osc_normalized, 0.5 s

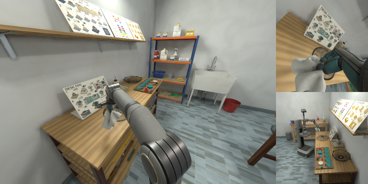R 511 27 197, 0 0 -100, 100 -1 0, 0, tips 15 41 101, 17 52 106, 1 44 104. Base. Head -30 27. Camera 19 111 571, 77 -45 -45, -50 -87 0

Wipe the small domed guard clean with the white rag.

[-0.005, 0.017, 0.002, 0.000, 0.000, 0.000, 1.00, 0.000, 0.000, 0.000, -0.006, -0.003, -0.004, 0.001, -0.008, 0.002, 0.041, -0.128, 0.050, 0.000, 0.000]
